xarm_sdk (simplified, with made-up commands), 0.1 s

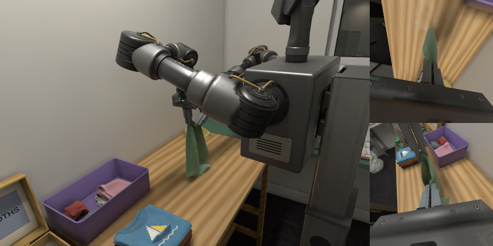R 451 -53 241, 5 82 -58, 100 -8 -2, 3. L 452 23 281, 2 -14 -99, 99 12 0, 3. Base. Camera -161 784 662, 59 -71 -37, -78 -63 -4
right.set_servo_cartesian([451.0, -53.3, 241.2, -177.8, -54.8, 83.5])
right.set_gripper_position(23)
left.set_servo_cartesian([452.3, 23.1, 281.1, 179.8, 8.4, 96.7])
left.set_gripper_position(21)
base.move(0.0, 0.0, 0.0)

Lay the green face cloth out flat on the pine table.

right.set_servo_cartesian([454.6, -41.6, 237.8, -179.5, -61.9, 92.0])
right.set_gripper_position(100)
left.set_servo_cartesian([453.6, 32.5, 296.0, 180.2, 0.1, 95.2])
left.set_gripper_position(32)
